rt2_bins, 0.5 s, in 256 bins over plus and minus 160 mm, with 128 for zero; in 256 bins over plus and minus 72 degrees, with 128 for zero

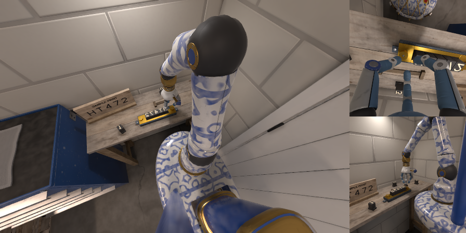R 398 6 91, 0 0 -100, 32 95 0, 34, tips 0 -24 146, 21 12 146, -23 12 147. Base. Camera 1 127 687, 45 -17 -88, -36 -93 0

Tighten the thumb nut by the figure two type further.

0 128 178 128 128 128 45 192 128 127 128 129 129 128 129 129 128 128 128 128
